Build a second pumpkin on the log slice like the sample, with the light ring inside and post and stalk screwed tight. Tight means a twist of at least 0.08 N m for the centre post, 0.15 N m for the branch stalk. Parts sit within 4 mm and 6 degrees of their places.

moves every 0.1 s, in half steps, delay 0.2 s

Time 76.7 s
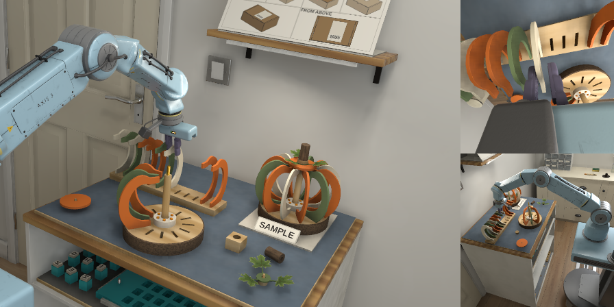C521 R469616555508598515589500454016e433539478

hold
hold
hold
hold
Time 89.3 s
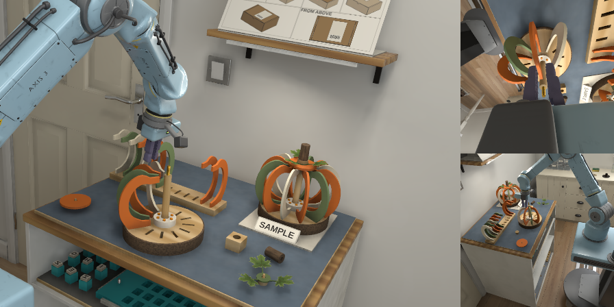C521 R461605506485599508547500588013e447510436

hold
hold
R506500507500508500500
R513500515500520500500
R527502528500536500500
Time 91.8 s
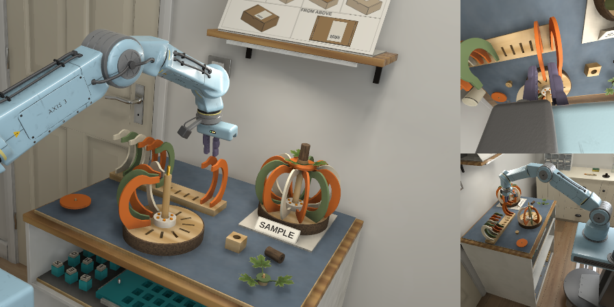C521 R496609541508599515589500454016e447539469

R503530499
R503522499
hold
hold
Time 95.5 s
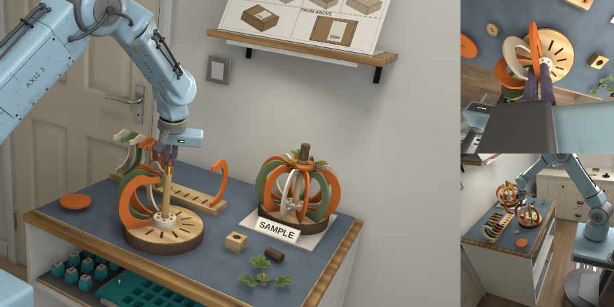C521 R473609514499599517600500504005e442513446

R500520500
R500514500
hold
hold
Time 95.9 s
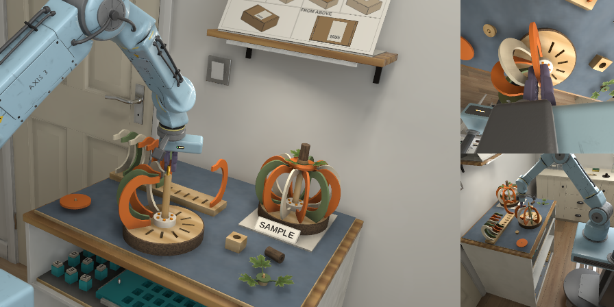C521 R473613514499599517600500504005e443514447

R500500500500500500510
hold
R498500499
R498498499
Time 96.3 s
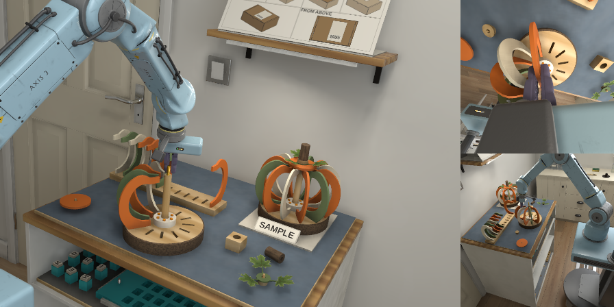C521 R473614514499599517600500504009e443515447

R497490501
R499480502
R497460501
R497444503500502500500
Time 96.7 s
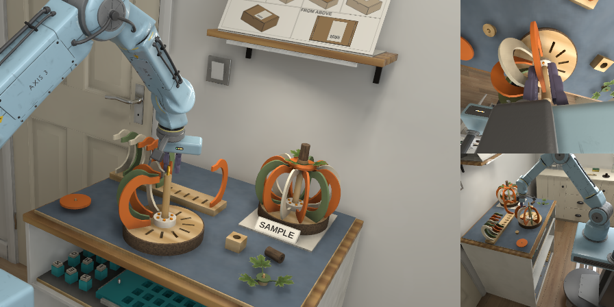C521 R473613514499599517600500504016e443514447

R494448524500508500500
R488466550500516500500
R483484582499526502500
R477494604500534500500
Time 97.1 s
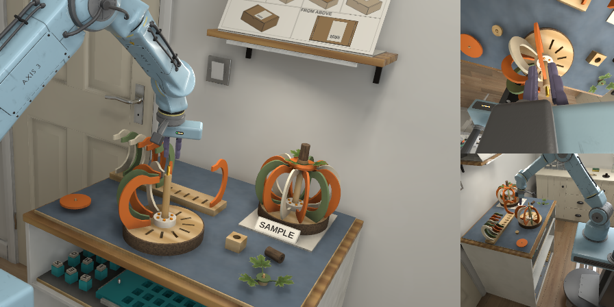C521 R472603516500598517600500502016e439511445

R476506616498538499500
R473514617500538500500
R476522606500536500500
R480526592500532500500
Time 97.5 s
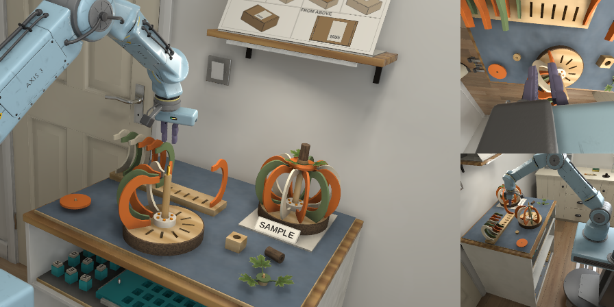C521 R466601540504599516597500474016e433523465

R485524566500522500500
R493518541501512498500
R499512517
R499508506502502501500
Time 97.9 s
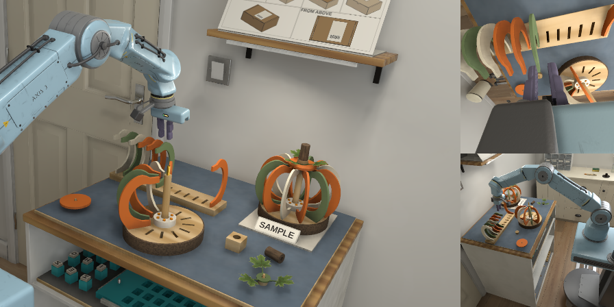C521 R462606557507599514590500456016e429534476

R500506500
R500502500500500500500
hold
hold
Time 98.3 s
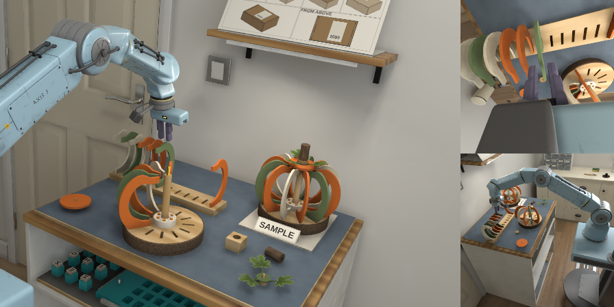C521 R462608559508599515589500454016e429537478

R501508498
R501518498
R503530499
R503536499
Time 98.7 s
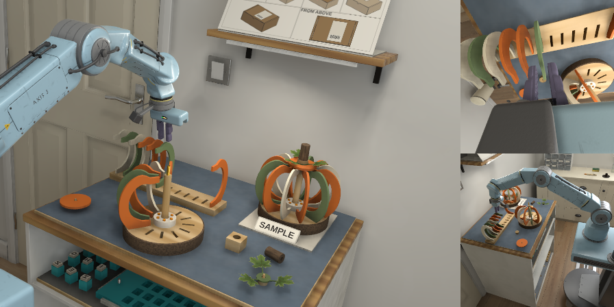C521 R462608559508599515589500454016e429537479

R503530499
R501522498
R500512500
R500504500
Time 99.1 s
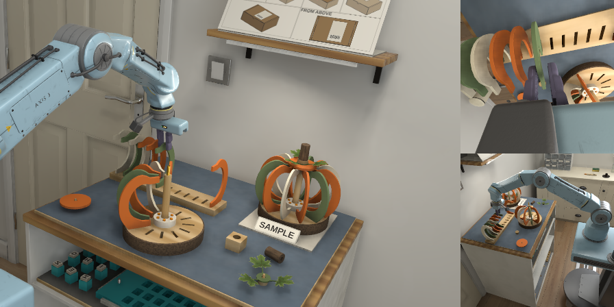C521 R463615559508599515589500454016e430540479

hold
R500498500500500500484
hold
R500500500
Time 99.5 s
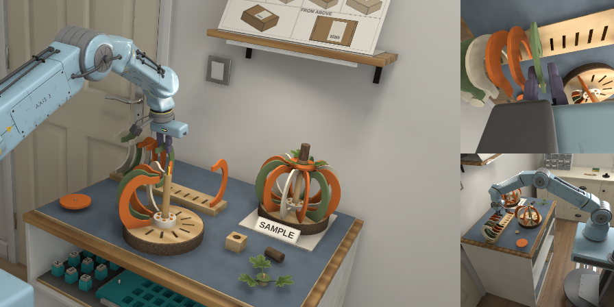C521 R463617559508599515589500454016e430540480

hold
hold
hold
hold
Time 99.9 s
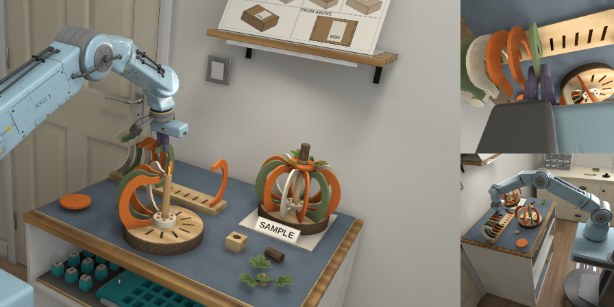C521 R463616559508599515589500454005e430540480

hold
R500486500
R500466500
R500434500
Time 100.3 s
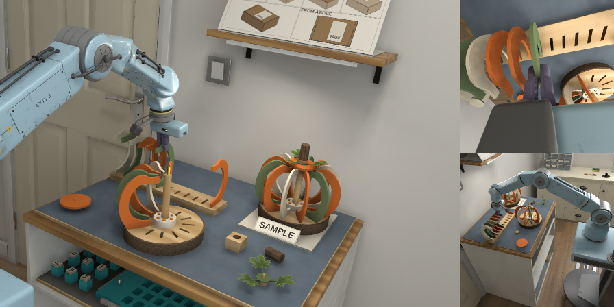C521 R463616559508599515589500454005e430540480

R500408500
R501386498
R502382495
R514400480
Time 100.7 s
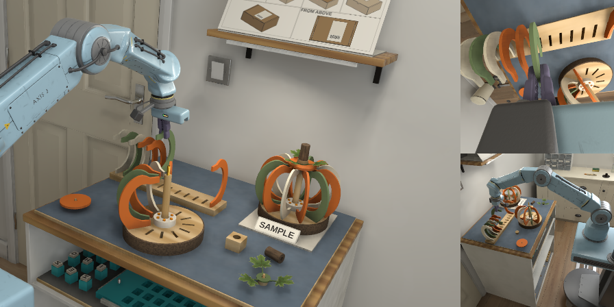C521 R463603559508599515589500454005e429536478

R530432459
R548476432
R559516413
R565538404
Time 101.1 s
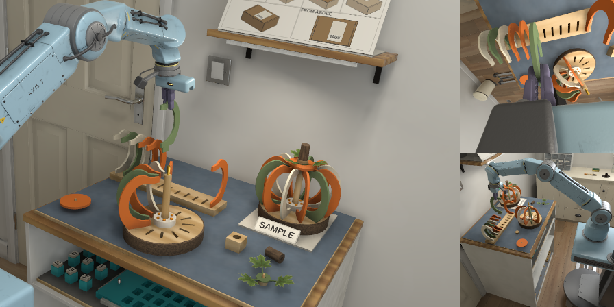C521 R466582554508599515589500454005e428528472

R565546400
R550552400
R533556399
R506556408
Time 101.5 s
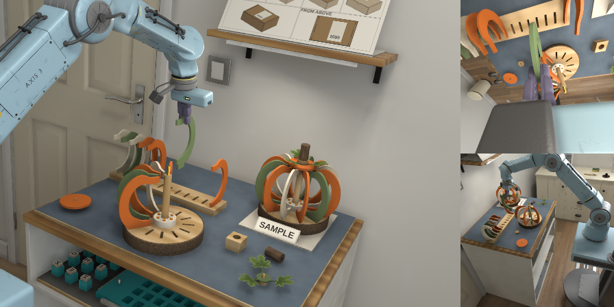C521 R480588534508599515589500454005e434518459

R484556429
R481550459
R492542483
R499528497
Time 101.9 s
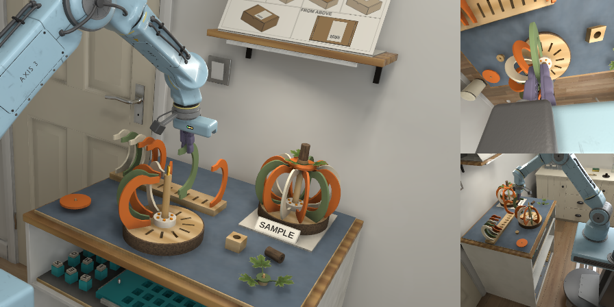C521 R482601515508599515589500454005e436511449

R498514499
hold
hold
hold
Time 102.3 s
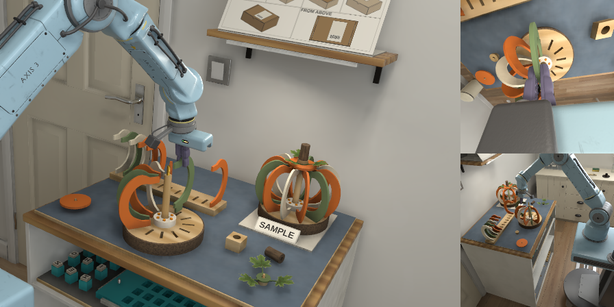C521 R481607512508599515589500454005e437512450

R500506500
R500512500
R500518500
R500520500
R500520500
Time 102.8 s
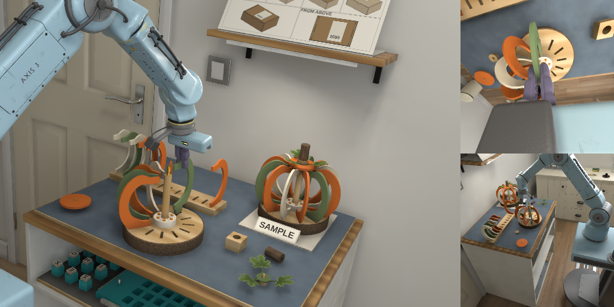C521 R481609512508599515589500454005e438513450

R500518500
R500512500
hold
hold
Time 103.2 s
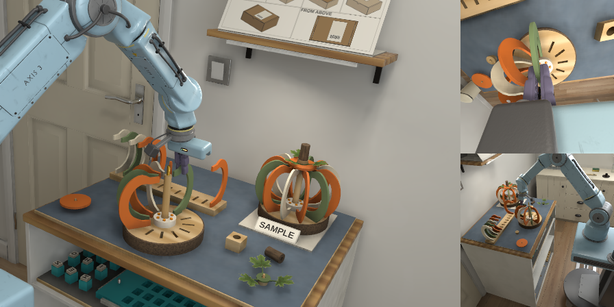C521 R481613512508599515589500454005e439515452

hold
R499500502500500500510
R497498501
R497492501
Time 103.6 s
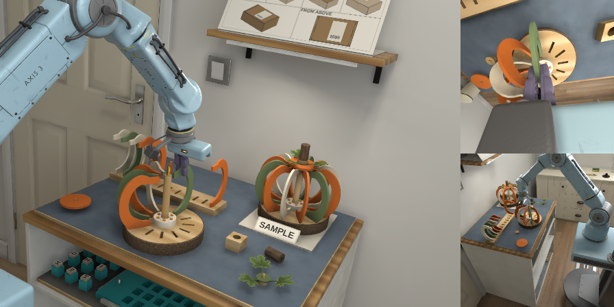C521 R481613512508599515589500454005e439515452

R500484500
R500462500
R500442504
R513444519
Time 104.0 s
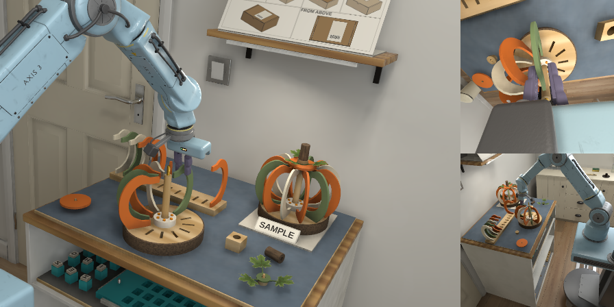C521 R481612513508599515589500454016e438514451

R534462537
R555486558
R570498573
R571514576
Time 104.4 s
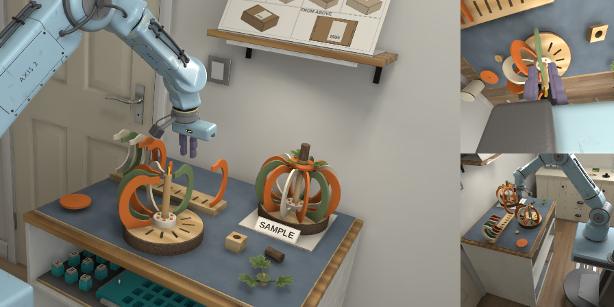C521 R484601517508599515589500454016e437513451

R566526572
R550530554
R534528535
R520518520
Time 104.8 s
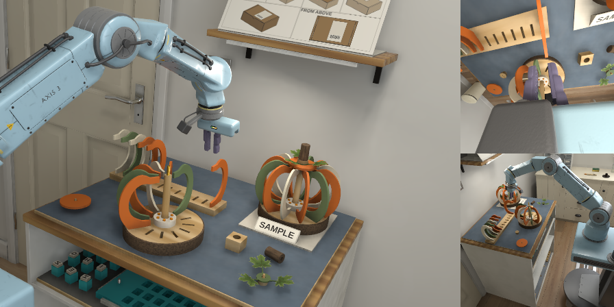C521 R498603533507599514589500454016e447531463

R507512508
hold
hold
hold
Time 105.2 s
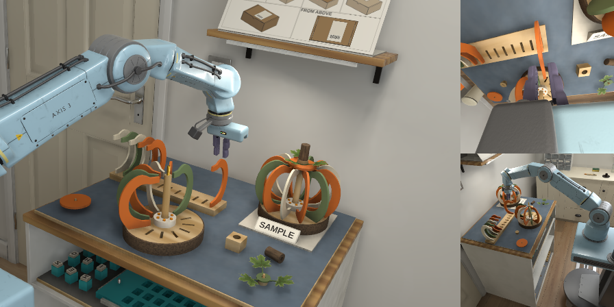C521 R503607538508599515589500454016e450541467

R503510499
R503520499
R503530499
R503534499
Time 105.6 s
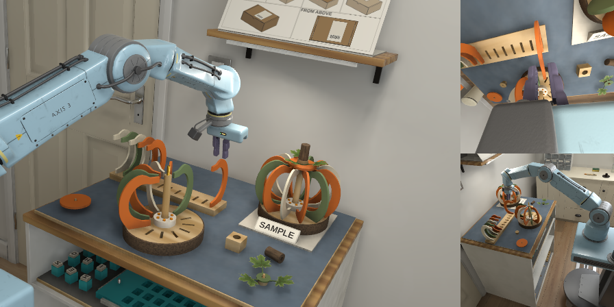C521 R503608538508599515589500454016e451541467

R503532499
R501524498
R500510500
hold
